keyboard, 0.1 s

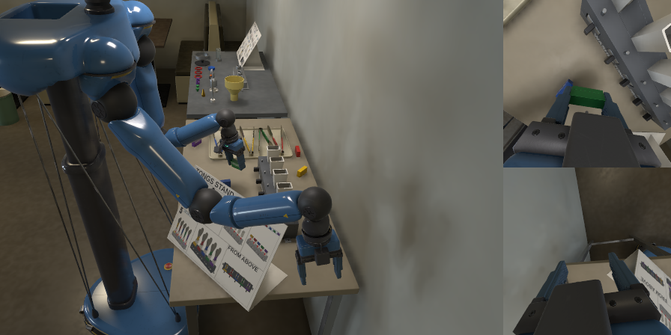R 203 736 570, 19 98 -10, -98 17 -12, 79. L -30 859 1223, 20 98 3, 72 -13 -68, 57. Base. Camera 992, 2 58 81, 100 -4 0

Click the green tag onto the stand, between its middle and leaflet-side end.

L> d10 s19 i1 e4 j1 x10
